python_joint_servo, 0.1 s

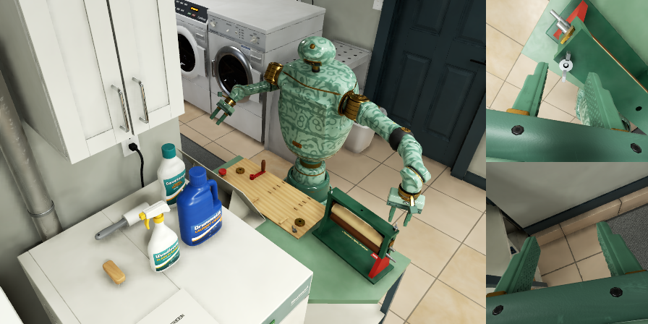R joints -51 19 50 127 -129 46 -29, 239 -531 875, 74 -16 -65, -21 -98 1, 62. L joints 109 67 -88 41 -141 127 -50, 450 671 1084, 1 -1 -100, 37 -93 1, 40. Torso joints 327. Base. Camera 1539 960 2098, -57 -55 -61, -70 71 1
right.servo_j([-0.896, 0.330, 0.878, 2.210, -2.257, 0.799, -0.510])
right.gripper.move(0.062)
left.servo_j([1.898, 1.177, -1.531, 0.717, -2.465, 2.216, -0.876])
left.gripper.move(0.040)
torso.move(0.327)
base.move(0.000, 0.000, 0.000)

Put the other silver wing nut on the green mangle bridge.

left.servo_j([1.939, 1.160, -1.554, 0.689, -2.493, 2.251, -0.911])
left.gripper.move(0.052)
